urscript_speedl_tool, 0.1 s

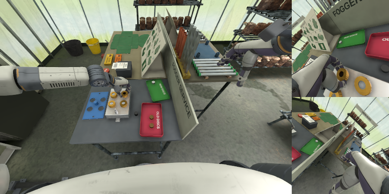R 307 244 306, 0 100 0, -10 0 99, 96, tips 15 -12 123, 21 106 124, 4 106 125, -13 107 122, -28 104 102. L -131 488 410, 0 100 -1, -63 -1 -78, 34, tips 13 -20 124, 23 -69 126, 5 -69 125, -10 -40 59, -21 -40 53. Base. Head -6 52. Camera 555, 0 79 61, 100 0 0

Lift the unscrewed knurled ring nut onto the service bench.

speedl(in_tool([0.000, 0.000, 0.000, 0.00, 0.00, 0.00]), a=5) # right
rq_move(0) # right
set_thumb([0.000, 0.000, 0.000]) # right
set_index([0.000, 0.000, 0.000]) # right
set_middle([0.000, 0.000, 0.000]) # right
set_ring([0.000, 0.000, 0.000]) # right
set_little([0.000, 0.000, 0.000]) # right
speedl(in_tool([-0.002, -0.007, 0.000, 0.07, -0.02, -1.47]), a=5) # left
rq_move(206) # left
set_thumb([0.012, -0.012, -0.002]) # left
set_index([0.000, 0.000, 0.000]) # left
set_middle([0.000, 0.000, 0.000]) # left
set_ring([0.001, -0.009, -0.013]) # left
set_little([-0.005, -0.009, -0.018]) # left
set_base([0.000, 0.000, 0.00])
set_head([0.00, 0.00])
